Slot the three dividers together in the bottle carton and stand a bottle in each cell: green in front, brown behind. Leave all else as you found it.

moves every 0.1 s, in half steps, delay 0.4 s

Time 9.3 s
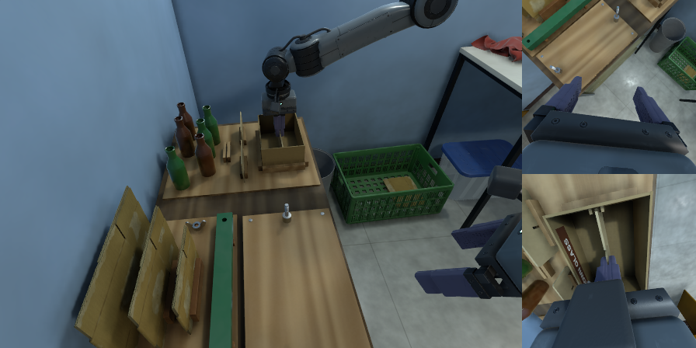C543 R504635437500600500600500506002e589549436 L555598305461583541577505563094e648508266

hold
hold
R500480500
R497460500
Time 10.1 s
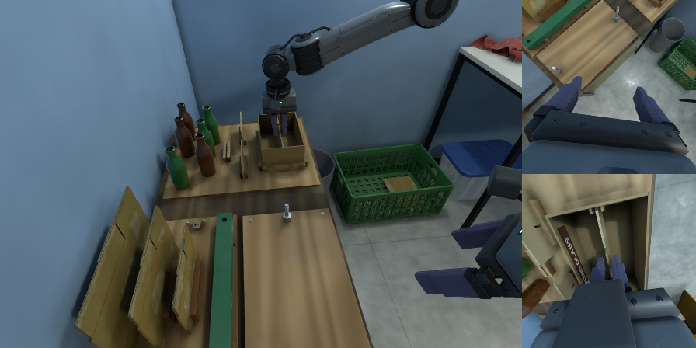C543 R504632436500600500600500506016e589549436 L555598305461583541577505563094e648508266

R414506462526500501500
R418506464526500501500
R433504470522500500500
R449502479516500501500
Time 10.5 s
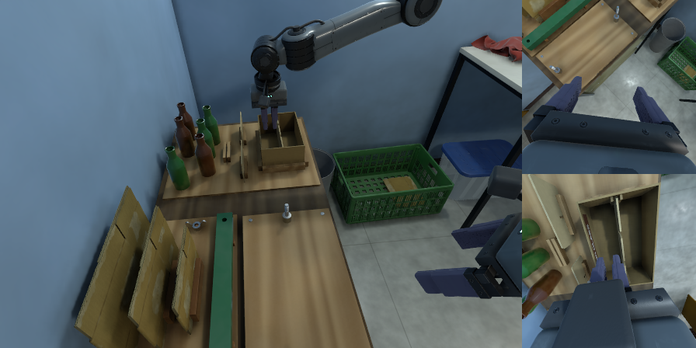C543 R495625432499600510600500506016e584549442 L555598305461583541577505563094e648508266

R469502488509500501500
R487502494503500502500
R497500498
hold
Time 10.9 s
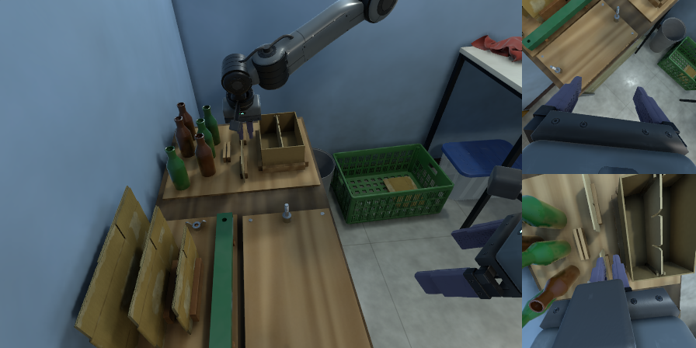C543 R478626425499596528600499505016e559545441 L555598304461583540577505563094e648508266

hold
hold
R501512498
R501526498
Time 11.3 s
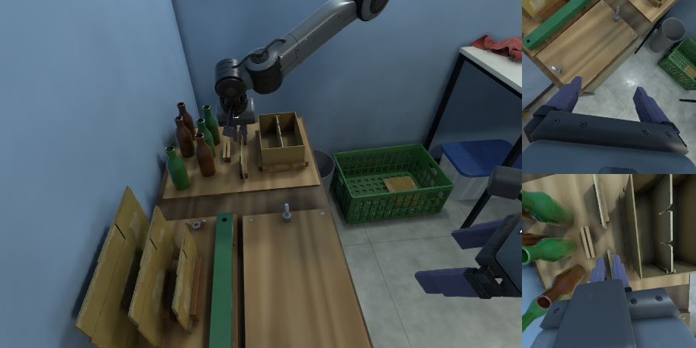C543 R475626424498595531600500505016e553543438 L555598305461583541577505563094e648508266

R500534497
R498534499
R500532500
R500526500500500500484
R500516500
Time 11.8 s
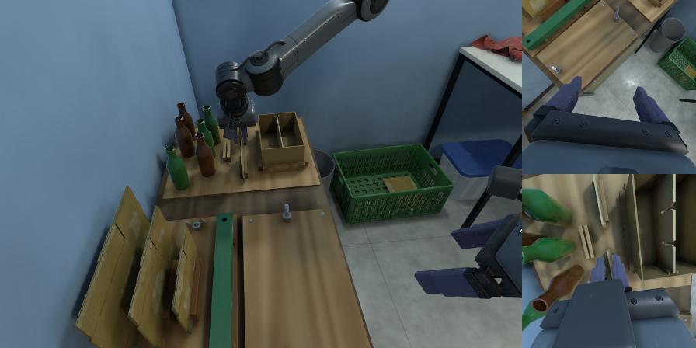C543 R475629424498595531600500505016e553543436 L555598305461583541577505563094e648508266

R500506500
hold
hold
hold
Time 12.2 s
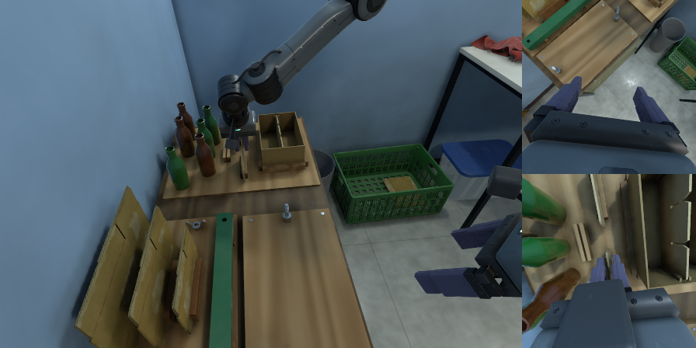C543 R475636424498595531600500505016e550541432 L555598305461583541577505563094e648508266

hold
hold
R500482500
R500460500501498498500
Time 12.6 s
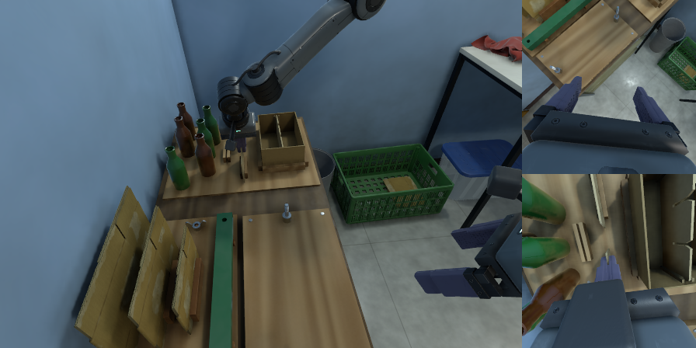C543 R475637424498595531600500505002e550541432 L555598305461583541577505563094e648508266

R500440500501488496500e519510540
R500426500500478493500
R500418503501472491500
R502422501500468490500
R508446503499466492500
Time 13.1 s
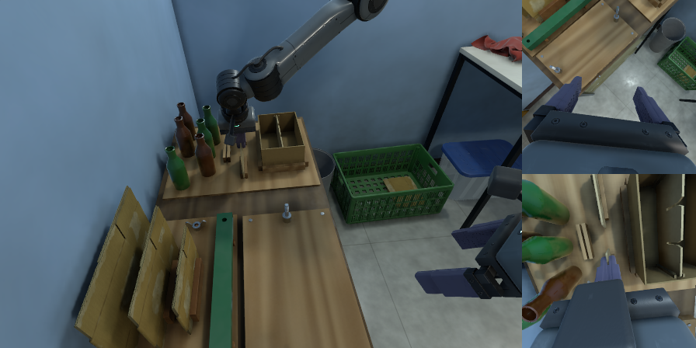C543 R475631424498595531600499507002e552542434 L555598305461583541577505563094e648508266

R514472505497464493500
R517492504493464495500
R518500505492464497500
R519504504494464498500
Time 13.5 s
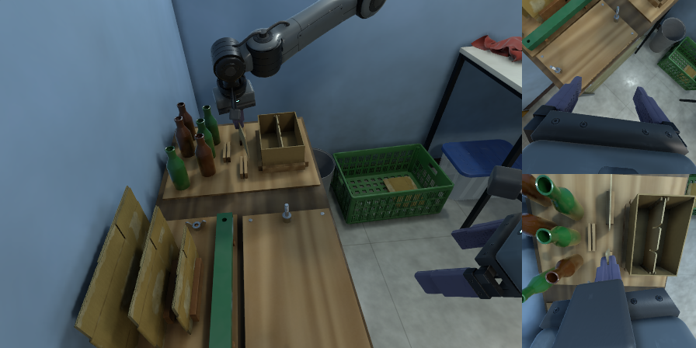C543 R475614424497595530595494529002e555543445 L555598305461583541577505563094e648508266

R519504504496464499500
R518502505494466501500
R520502507494466501500
R519504504494464501500
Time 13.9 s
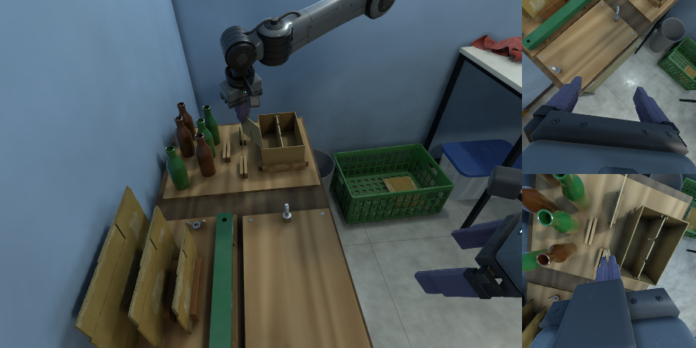C543 R479612425492597524583493555002e562545450 L555598305461583541577505563094e648508266

R519504504496464502500
R518502505498464503500
R518502505498464503500
R519504504498464503500
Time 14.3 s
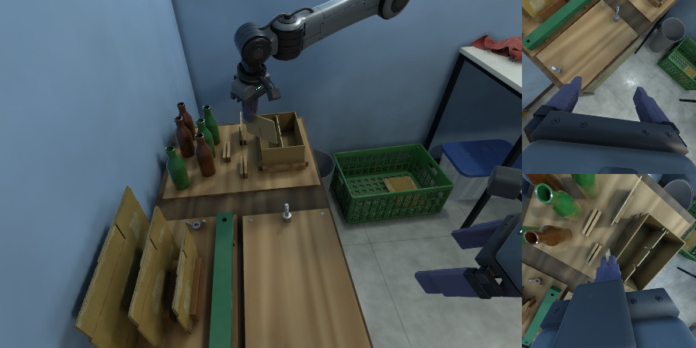C543 R484612426486597518566496575002e572547453 L555598305461583541577505563094e648508266

R519504504499466504500
R519502504498466506500
R518502505498464506500
R521504505500464507500e531496522
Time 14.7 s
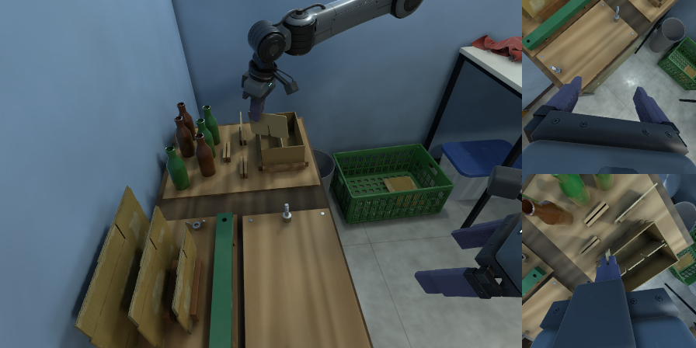C543 R488613427480597511542498591002e581548455 L555598305461583541577505563094e648508266

R519502504500466507500e525494527
R517502504501472506500e521494519
R510500502502478504500e515494513
R507500500500486503500e508496510
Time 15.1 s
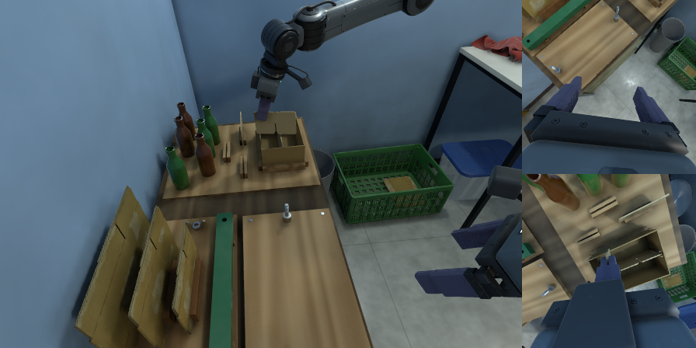C543 R492614428474596504516500599002e589548458 L555598305461583541577505563094e648508266

R503500502499494502500
R502502501500498500500
hold
hold
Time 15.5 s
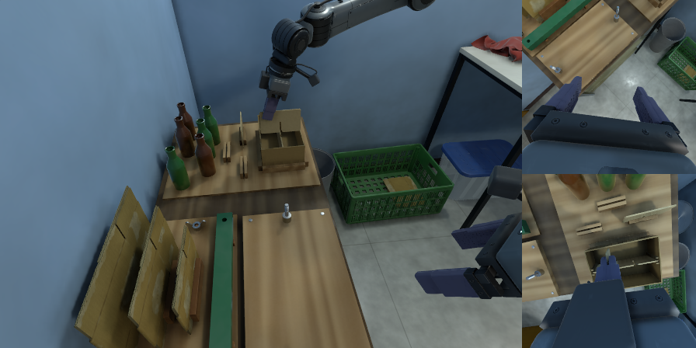C543 R495614428470595499496500600002e594546463 L555598304461583540577505563094e648508266

hold
R500512500
R498524499
R497530500
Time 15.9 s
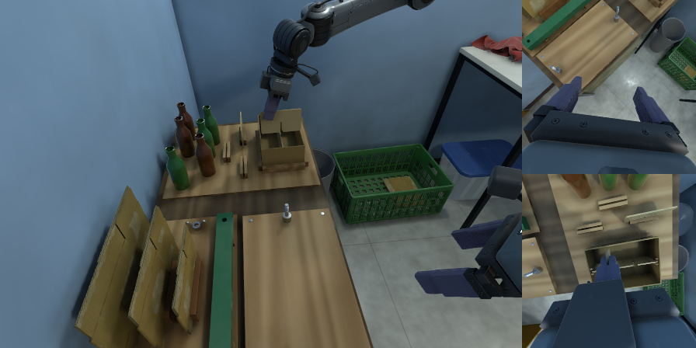C543 R496614428469595498494500600002e594546464 L555598305461583541577505563094e648508266

R499532502
R502544501
R502554501
R500556500
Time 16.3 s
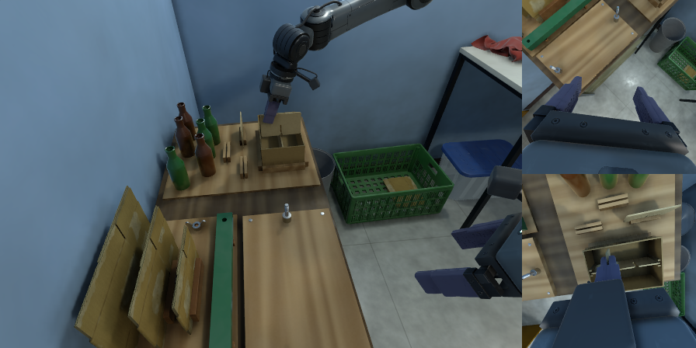C543 R495618428469595498494500600002e593546464 L555598305461583541577505563094e648508266

R500550500
R501538498
R502524501500500500514
R500512500
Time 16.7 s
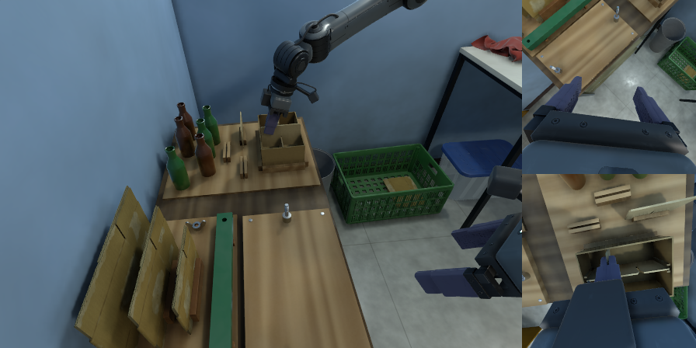C543 R496628429469595499494500600002e590546465 L555598305461583541577505563094e648508266

hold
hold
hold
hold
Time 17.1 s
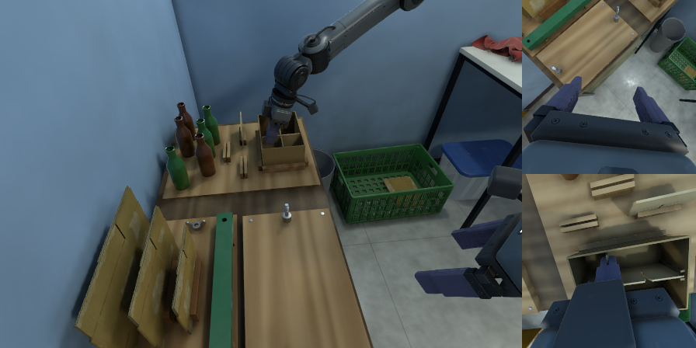C543 R496635429469595498494500600002e588546464 L555598305461583541577505563094e648508266

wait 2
R500478500
R499456502
R497446505498506499500
R494450513500514497500
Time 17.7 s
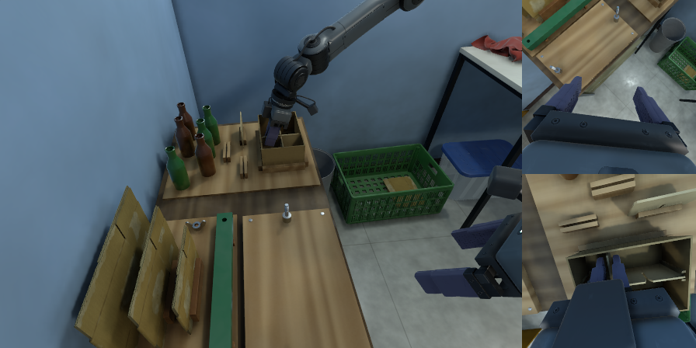C543 R496636428469595498494500600016e587546464 L555598305461583541577505563094e648508266

R489470519498524496500
R483492525496532495500
R482502526497536493500
R482502526499536494500
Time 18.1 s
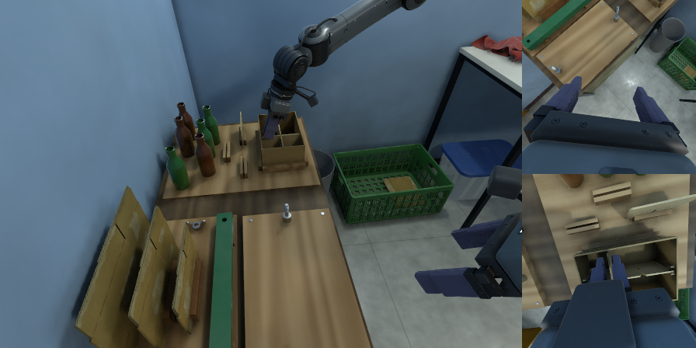C543 R495628429469595499496500600016e590546464 L555598305461583541577505563094e648508266

R481502531499536494500
R482504529499536494500
R482504529501538496500
R481502528501538498500
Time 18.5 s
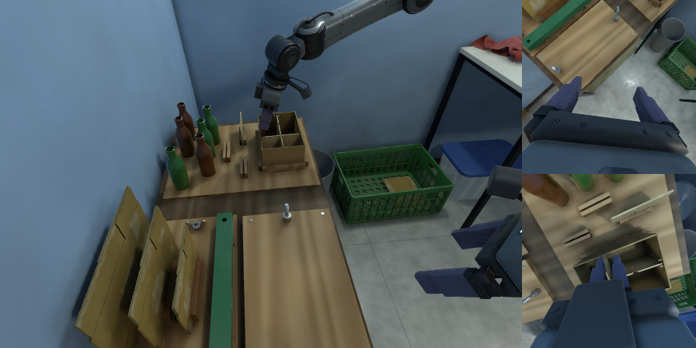C543 R492624434474596503518502598016e590547459 L555598305461583541577505563094e648508266

R482500529501536498500
R482502529501536498500
R481502528501536498500
R481502528501536498500
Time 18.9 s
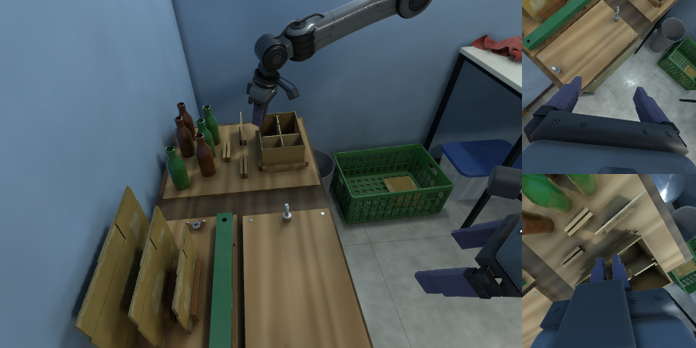C543 R488625440479597509545501589016e585548455 L555598305461583541577505563094e648508266

R481500528503536500500
R482502529504536501500
R482502529504536501500
R482502529504536501500
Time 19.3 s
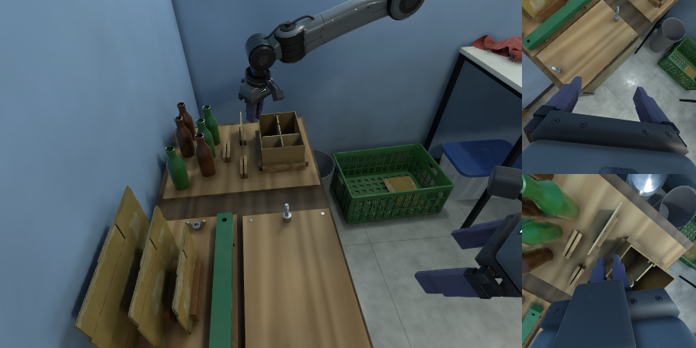C543 R484625447484598515568500573016e579548453 L555598305461583541577505563094e648508266

R482500529504536501500
R483500527506536502500
R481502528506538502500
R481502528505536503500
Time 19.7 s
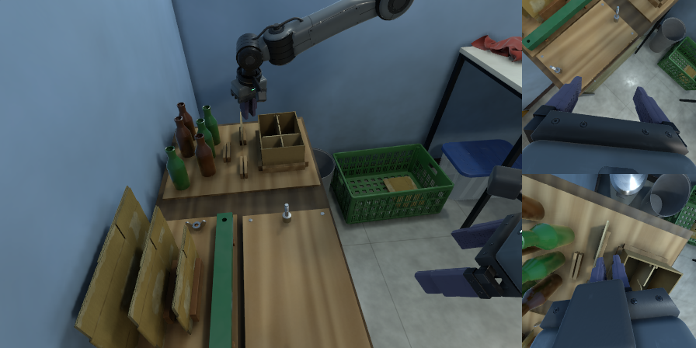C543 R480626453489597521586499551016e572547452 L555598305461583541577505563094e648508266

R484500523505530503500
R490502518505522503500
R493500510503514502500
R497500505
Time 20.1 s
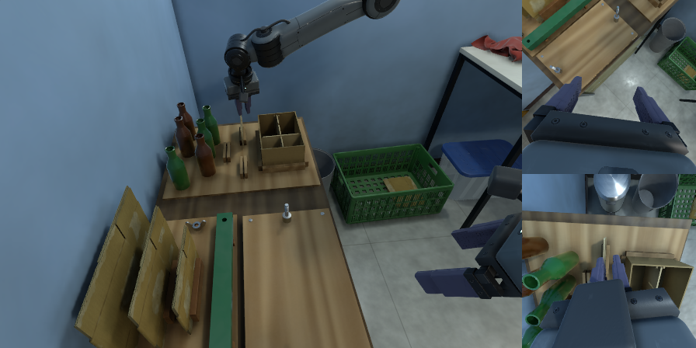C543 R476626460495596527597498524016e563546451 L555598305461583541577505563094e648508266

hold
R500500500500500500500
R500500500
hold
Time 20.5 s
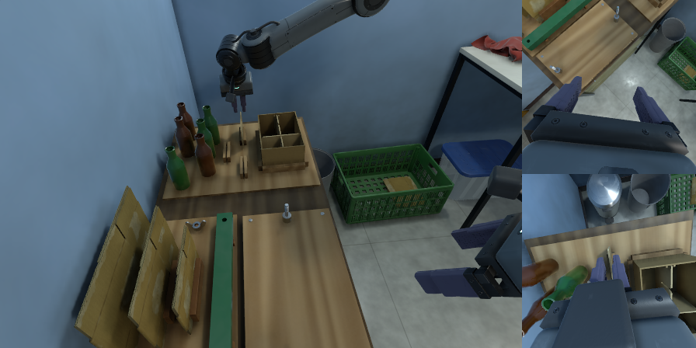C543 R473626464498595531600500507016e558544450 L555598305461583541577505563094e648508266

R500502500
R500512500
R501524498
R501532498
R500536500
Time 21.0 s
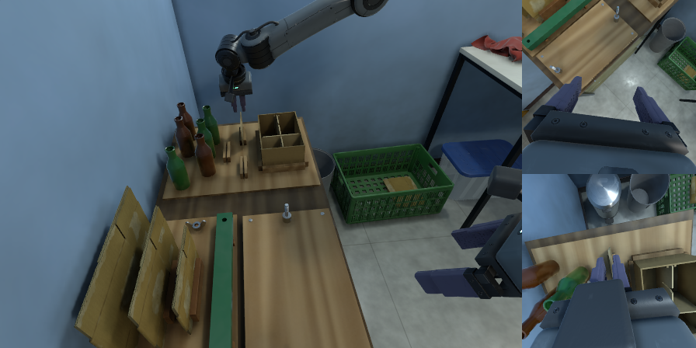C543 R473626464498595531600500506016e558544450 L555598305461583541577505563094e648508266

R500532500
R500526500500500500484
R500516500
hold
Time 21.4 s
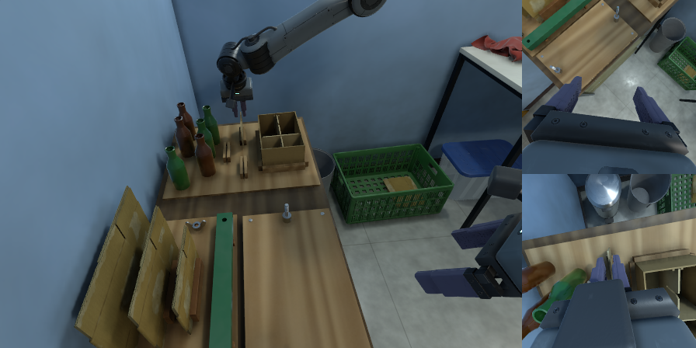C543 R473632464498595531600500506016e556543448 L555598305461583541577505563094e648508266

R500500500
hold
hold
hold
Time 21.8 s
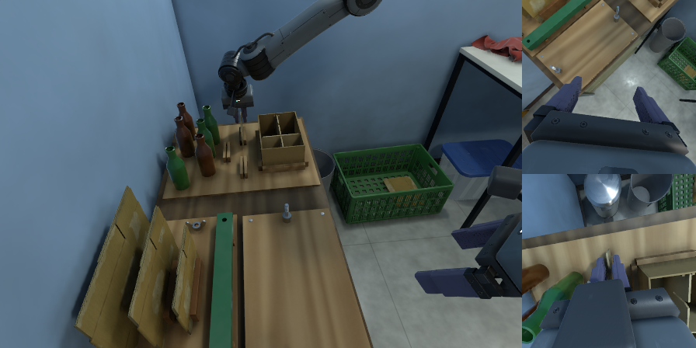C543 R473637464498595531600500506016e553542446 L555598305461583541577505563094e648508266

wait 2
R500482500e511504512
R500460500
R499440502501490496500
R500426500500478493500
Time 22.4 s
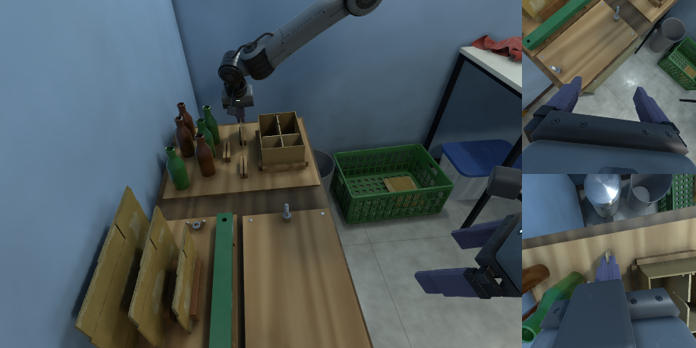C543 R473637464498595531600500506002e553542447 L555598305461583541577505563094e648508266

R500418500500472490500
R503422500501468488500
R506444495499466492500
R514472490495464494500
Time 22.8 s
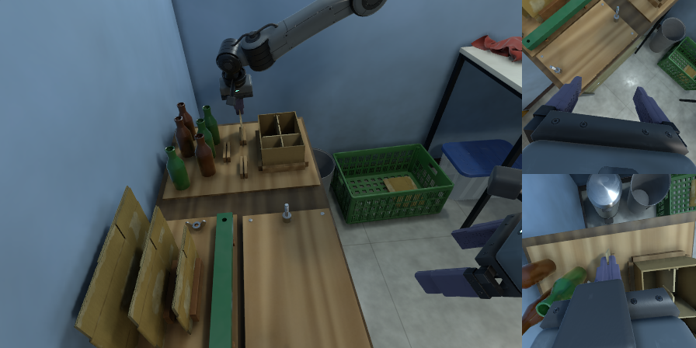C543 R473626464498595531599498512002e557544450 L555598305461583541577505563094e648508266

R520492485493464495500
R521500480494464498500
R519504479494464498500
R520504482493464500500
